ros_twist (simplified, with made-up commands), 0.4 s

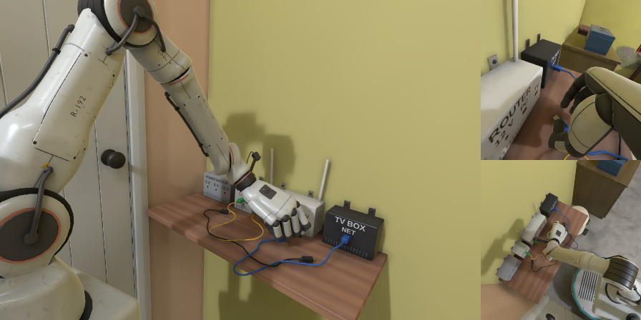R 590 -269 842, 34 -19 -92, -26 -96 10, 15, tips 24 41 155, 24 92 157, 9 62 105, -14 57 94, -30 55 84. Base. Camera -111 -432 1228, 88 41 -23, 44 -90 5

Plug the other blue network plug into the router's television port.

twist: {linear: {x: -0.075, y: 0.032, z: 0.023}, angular: {x: 0.18, y: -0.06, z: -0.23}}
gripper: {position: 0.015}
thumb: {thumb_x: 0.000, thumb_y: 0.000, thumb_z: 0.000}
index: {index_x: 0.000, index_y: 0.000, index_z: 0.000}
middle: {middle_x: 0.000, middle_y: 0.000, middle_z: 0.000}
ring: {ring_x: 0.000, ring_y: 0.000, ring_z: 0.000}
little: {little_x: -0.001, little_y: 0.000, little_z: 0.002}
cmd_vel: {linear: {x: 0.000, y: 0.000}, angular: {z: 0.000}}
